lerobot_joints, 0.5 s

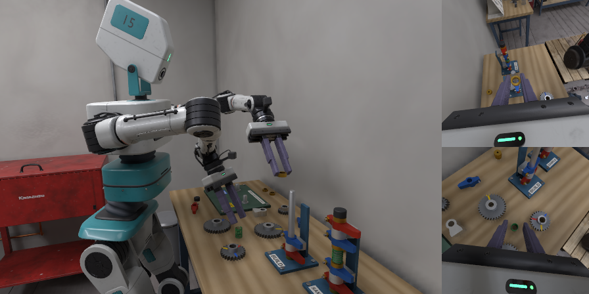R joints 101 14 -117 120 -114 86 -41, 416 -97 73, 43 -25 -87, -49 -87 0, 43. L joints 101 8 -94 76 -77 45 -1, 553 -177 262, 26 -66 -71, -93 -37 0, 27. Torso joints 356. Base. Camera 482 -966 491, -13 97 -20, 99 13 -3
{"right_j1.pos": 101.1, "right_j2.pos": 14.0, "right_j3.pos": -116.9, "right_j4.pos": 120.1, "right_j5.pos": -113.7, "right_j6.pos": 85.8, "right_j7.pos": -40.7, "right_grip.pos": 34, "left_j1.pos": 101.5, "left_j2.pos": 7.7, "left_j3.pos": -94.4, "left_j4.pos": 75.6, "left_j5.pos": -77.2, "left_j6.pos": 45.2, "left_j7.pos": -1.5, "left_grip.pos": 21, "t1.pos": 356.1, "forward.pos": 0.0, "left.pos": 0.0, "turn_left.pos": 0.0}

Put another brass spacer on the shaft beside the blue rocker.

{"right_j1.pos": 101.1, "right_j2.pos": 14.1, "right_j3.pos": -116.9, "right_j4.pos": 120.2, "right_j5.pos": -113.7, "right_j6.pos": 85.7, "right_j7.pos": -40.8, "right_grip.pos": 34, "left_j1.pos": 99.0, "left_j2.pos": -2.2, "left_j3.pos": -94.9, "left_j4.pos": 62.4, "left_j5.pos": -78.0, "left_j6.pos": 44.4, "left_j7.pos": -2.4, "left_grip.pos": 0, "t1.pos": 356.2, "forward.pos": 0.0, "left.pos": 0.0, "turn_left.pos": 0.0}
